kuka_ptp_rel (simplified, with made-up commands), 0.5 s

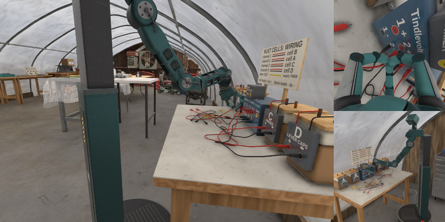R joints 8 31 76 18 -79 76, 666 -100 99, 49 -43 -76, -18 -90 40, 2, tips 0 -11 136, 5 3 133, -10 6 136. Torso joints 701. Base. Camera -232 -694 327, 52 82 -25, 84 -53 2

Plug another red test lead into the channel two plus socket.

PTP_REL {A1 0.83, A2 2.53, A3 -4.71, A4 0.55, A5 1.76, A6 -1.47}
GRIP(0.0)
SET_base({forward -0.1, left 0.0, turn_left 0.05})
